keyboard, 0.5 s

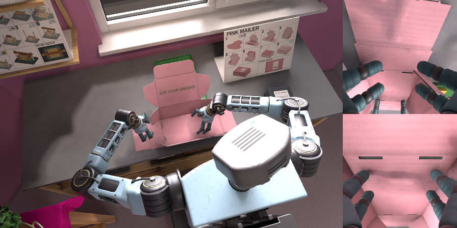R 134 1151 476, -36 93 -8, 23 0 -97, 89, tips 18 -53 131, 19 53 131, -19 51 132, -19 -51 132. L -129 1114 427, 34 93 11, -32 0 95, 43, tips 19 29 114, 19 -30 114, -19 -30 114, -19 30 114. Base. Camera 1956, -1 91 42, 100 1 0

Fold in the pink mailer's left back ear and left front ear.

R> d26 r46 w31 k7 e13 j11 x27 thumb 0 14 -11 index 0 -13 -12 middle 0 -14 -12 ring 0 14 -12 L> a15 f44 w1 e3 x2 thumb 0 -2 -2 index 0 0 -2 middle 0 1 -2 ring 0 0 -2
